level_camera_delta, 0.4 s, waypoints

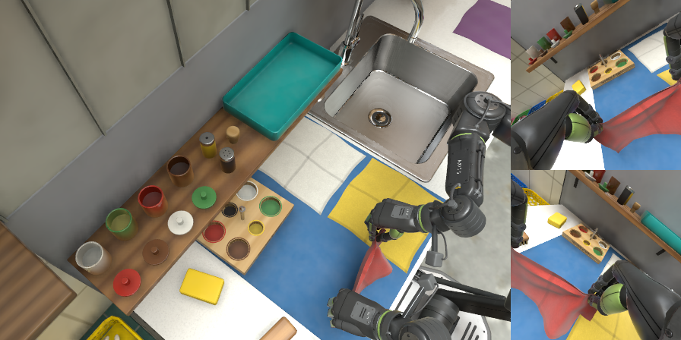R 287 899 311, -9 99 -6, -88 -5 48, 0, tips 15 36 125, 21 49 125, 4 47 125, -13 47 122, -28 49 110. L 200 897 148, 0 99 11, 88 5 -48, 0, tips 14 -41 124, 19 -52 126, 3 -51 125, -13 -47 121, -28 -49 109. Base. Camera 1038, 0 88 48, 100 0 0

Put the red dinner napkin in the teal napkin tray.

R465539518498500496500t502514496i500492497m501497498r500500500l500500500 L464539517498500496500t503480492i500514494m501505497r500500500l500500500 B500500500
